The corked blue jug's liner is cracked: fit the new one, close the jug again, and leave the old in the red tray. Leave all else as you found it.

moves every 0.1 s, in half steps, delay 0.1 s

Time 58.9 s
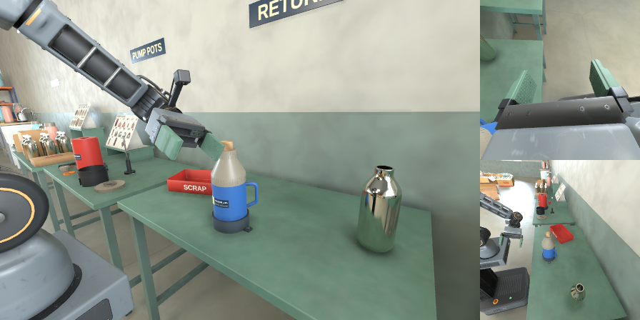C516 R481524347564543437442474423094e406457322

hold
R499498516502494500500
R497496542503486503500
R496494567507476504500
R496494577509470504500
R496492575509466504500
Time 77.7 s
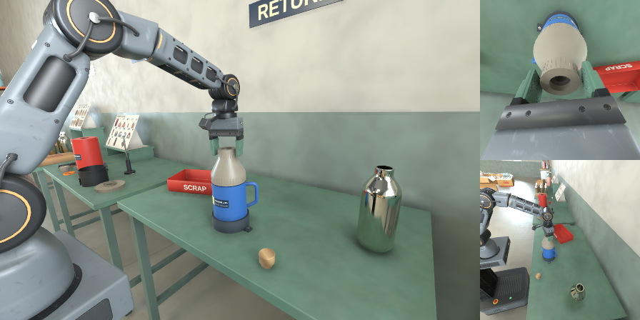C516 R489542415500600500413500549068e435469354

R500500500500608500500
R500500500498608500500
R500500500498608500500
R500500500500608498500
R500500500500606498500
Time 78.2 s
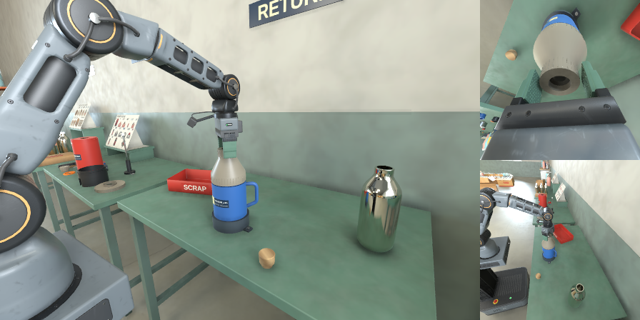C516 R489543415500600500494500600068e435469354

R500500500500592500500
R500500500500572500500
R500500498500542500500
hold
R500500500
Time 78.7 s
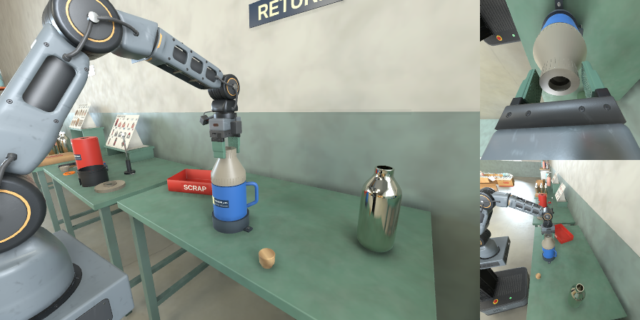C516 R489543415500600500554500584068e435469354

R500500500500500500460
R500498500500500500460
R500500500500500500460
R500500500500500500460
R500500500500500500460
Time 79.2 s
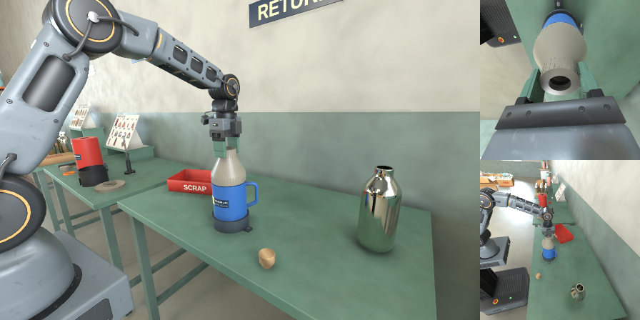C516 R489542415500600500555500584057e435469354

R500500500500500500490
R500500500500500500490
R500500500500500500490
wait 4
R500500500500472500500
R500500500500442500500
R500498500500418500500
R500498500500406500500
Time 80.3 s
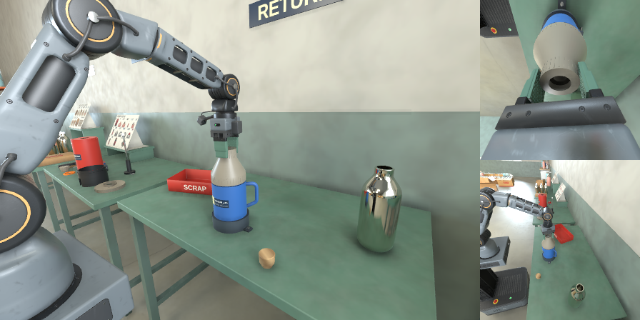C516 R489542415500600500530500596057e435469354

R500498500500400500500
R500498500500400502500
R500498500500398502500
R500498500500398502500
R500498500500400502500
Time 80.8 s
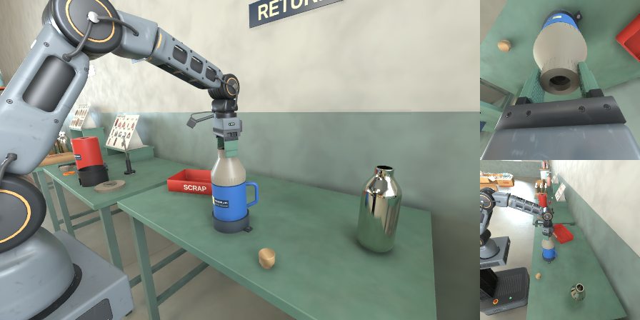C516 R489542415500600500450500586057e435469354

R500498500500400502500
R500498500500398502500
R500498500500398502500
R500498500500398502500
R500498498500398502500
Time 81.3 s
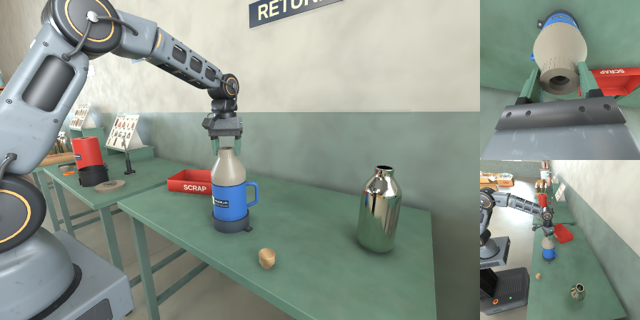C516 R489542415501600500400501502057e434469354

R500498498500400502500
R500498498500400502500
R500498498500398502500
R500498500500398502500
R500498500498400502500
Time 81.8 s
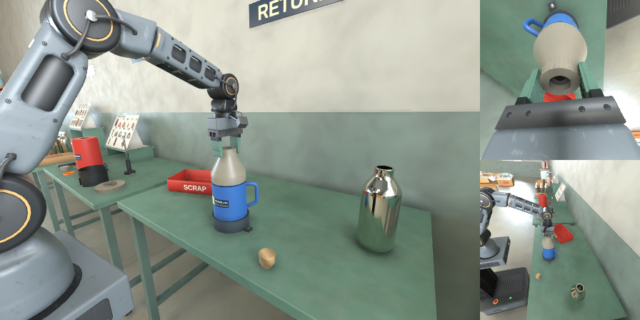C516 R488542415501600501439501421057e434469354

R502498500498400502500
R502498500498398502500
R502496500498400502500
R502496500498412502500
R502494500498430502500
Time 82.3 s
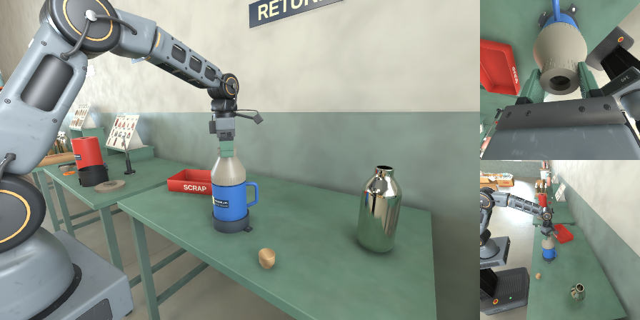C516 R489542415500600501526501403057e434469354

R500498500500460500500
R500498500500486500500
hold
R500500500500500500500
R500498500
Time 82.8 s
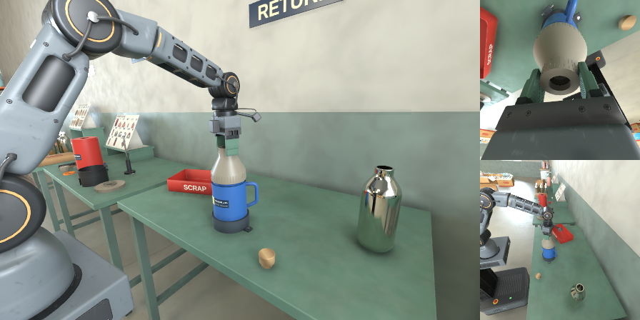C516 R489541415500600500549500413057e435469354

R500486500
R500472500
R500452498
R500434498
R500414500
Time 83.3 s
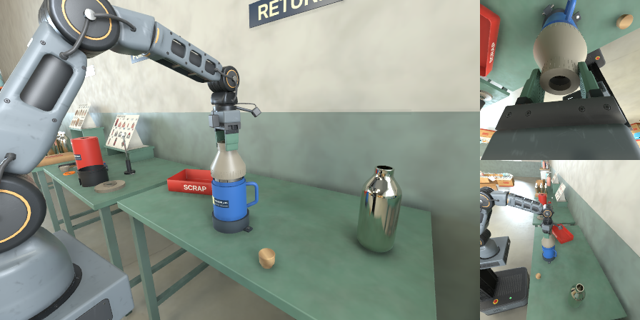C516 R489534415500600500549500413057e433468352

R502404500
R511412498
R526430495500502500500
R555448489500506500500
R581462484500508500500
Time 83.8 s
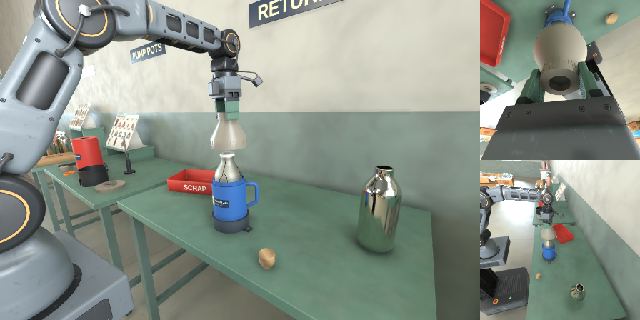C516 R493512414500600500548500412057e436469353

R598486480500510500500
R602510481500510500500
R598534482500510500500
R591552485500512500500
R579570486500512498500
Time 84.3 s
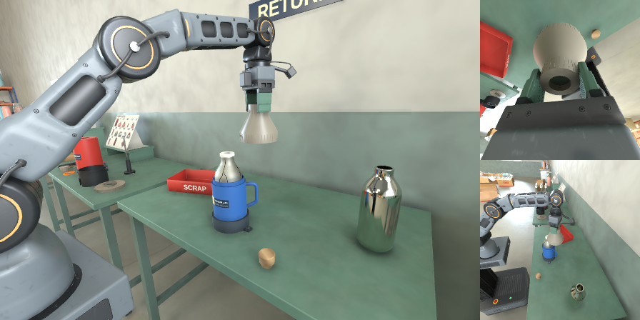C516 R518513409499600500540500408057e455485359

R568582488500512498500
R555590489500512500500
R547596491500512500500
R536600493500512498500
R528602494500510498500
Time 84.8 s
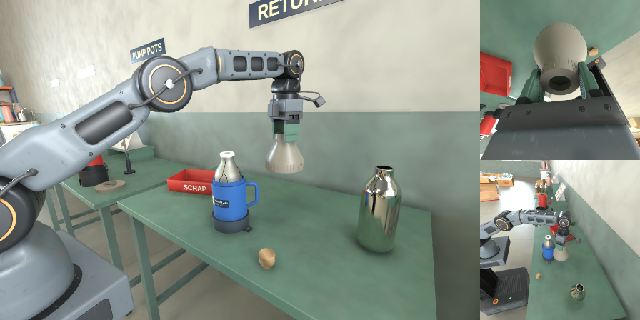C516 R534537406499600500529500404057e464496360

R521604496500510500500
R517604497500510500500
R513602497500510500500
R509600498500508500500
R504588499500506500500
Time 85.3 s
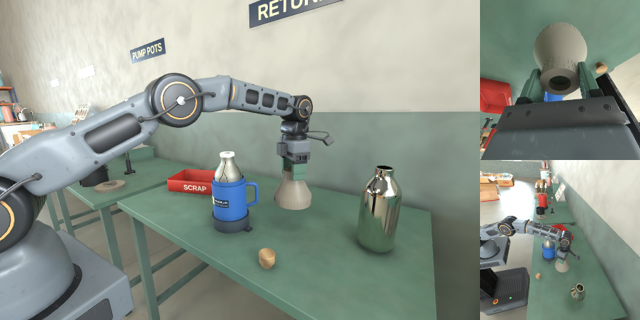C516 R538564405499600500520500402057e468504360

R502572500500506498500
R500552500
R500538500500500500500
R500526500
R500518500
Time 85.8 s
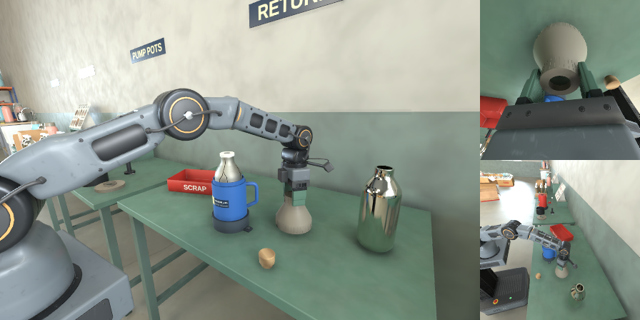C516 R539580405500600500517500402057e470509361

hold
hold
R500504500
hold
R500500500500500500500
hold
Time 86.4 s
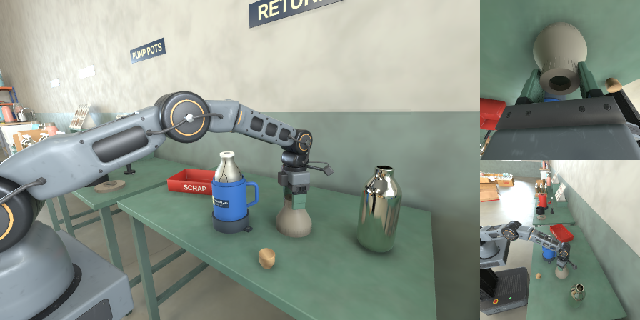C516 R539582405500600501517501402057e470509361

hold
hold
R500500500500500500511
hold
hold
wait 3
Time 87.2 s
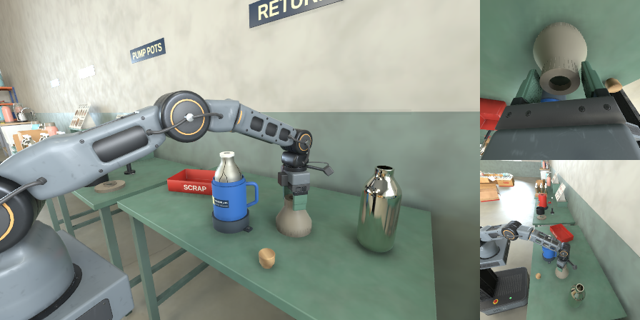C516 R539582405500600501517501402068e469508361

R500498500500500500509
R500482500498500502500
R500458500
R498428502502498492500
R494406501505496485490
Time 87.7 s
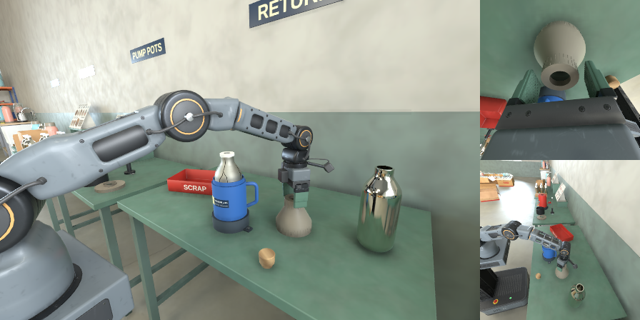C516 R539576405500600500517500402077e468504361

R484398501507496477500
R475400503508496473500
R462404504508494471500
R454410507509492469500
R445420507509494467500
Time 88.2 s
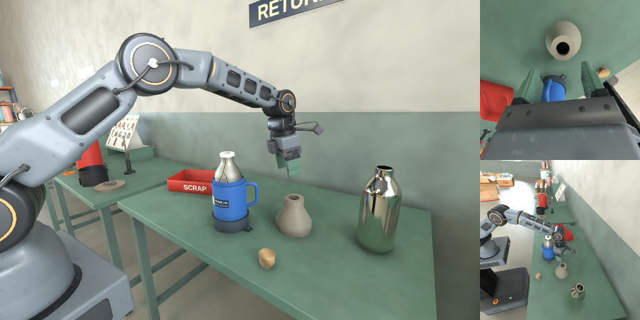C516 R533550406523597507522502403067e451479354

R437426507509494467500
R429436507509494467500
R427444507509492467500
R421450508509492467500
R416456511509494467500
